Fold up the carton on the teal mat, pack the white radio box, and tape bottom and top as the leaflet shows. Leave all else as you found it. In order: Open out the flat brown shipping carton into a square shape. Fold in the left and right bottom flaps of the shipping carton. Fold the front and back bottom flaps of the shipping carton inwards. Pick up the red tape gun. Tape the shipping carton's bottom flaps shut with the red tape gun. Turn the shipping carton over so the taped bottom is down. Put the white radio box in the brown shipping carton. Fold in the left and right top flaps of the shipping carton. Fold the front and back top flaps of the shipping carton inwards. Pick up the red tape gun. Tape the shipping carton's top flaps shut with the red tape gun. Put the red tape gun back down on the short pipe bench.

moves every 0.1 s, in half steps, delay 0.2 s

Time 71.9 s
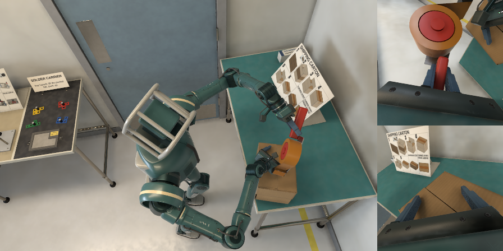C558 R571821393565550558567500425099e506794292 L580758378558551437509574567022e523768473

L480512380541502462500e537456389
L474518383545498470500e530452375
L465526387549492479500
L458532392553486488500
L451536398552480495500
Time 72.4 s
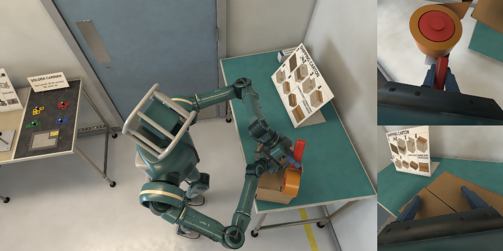C558 R571821393565550557566500425099e506794292 L574763347574553458526534590022e532756442

L449534409551478497500
L465520444530486497500
L487506480
L503498503500500500500
hold
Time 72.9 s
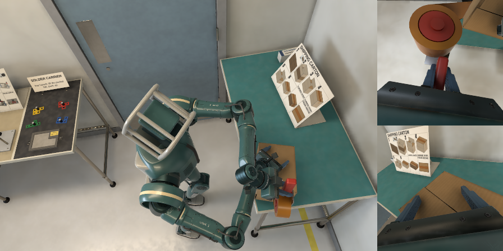C558 R571821392565550557566500425099e506794292 L564770328580559488514501599022e526747410

hold
hold
hold
L502498502
L504500501
hold
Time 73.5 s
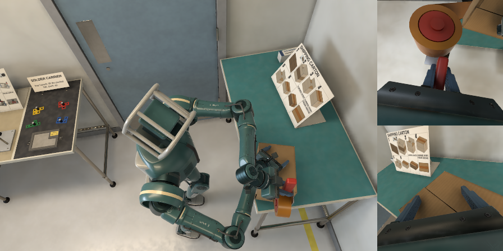C558 R571821393565550557566500425099e506794292 L565770329579560488514501599022e526747410

hold
hold
Re498508502
Re491532506
R500514500e484550512
Re479558517
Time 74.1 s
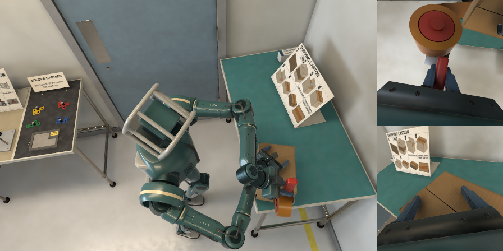C558 R571821393565550557566500425099e505796292 L565770329579560488514501599022e526747410

R500514498e478558519
Re483544516
hold
R502514498
hold
